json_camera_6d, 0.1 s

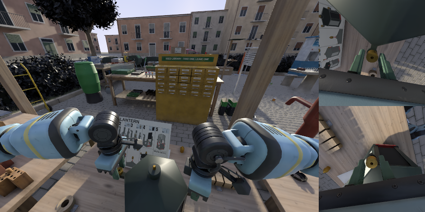R 117 268 343, 0 88 47, -44 42 -79, 33. L -150 241 397, 0 88 47, -17 46 -87, 33. Base. Camera 1359, 0 -88 -47
{"right": {"position": [0.117, 0.268, 0.343], "rotation": [0.898, 0.203, -0.390, -0.440, 0.425, -0.791], "gripper": 0.033}, "left": {"position": [-0.150, 0.241, 0.397], "rotation": [0.985, 0.078, -0.156, -0.174, 0.462, -0.870], "gripper": 0.033}, "base": [0.000, 0.000, 0.000]}

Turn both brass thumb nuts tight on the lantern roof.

{"right": {"position": [0.117, 0.268, 0.343], "rotation": [0.697, 0.333, -0.635, -0.717, 0.331, -0.614], "gripper": 0.022}, "left": {"position": [-0.150, 0.241, 0.398], "rotation": [0.871, 0.233, -0.433, -0.492, 0.406, -0.770], "gripper": 0.024}, "base": [0.000, 0.000, 0.000]}
